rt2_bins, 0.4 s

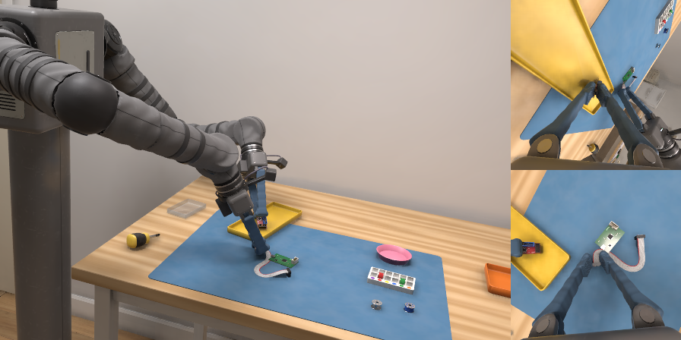R 624 -96 29, 44 24 -87, 46 -89 -1, 16. L 595 70 37, 32 -60 -73, 34 -65 68, 3. Camera 758 -1159 548, -15 94 -30, 98 18 10

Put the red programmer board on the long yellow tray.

0 128 128 126 128 128 128 193 128 128 127 128 128 128 202
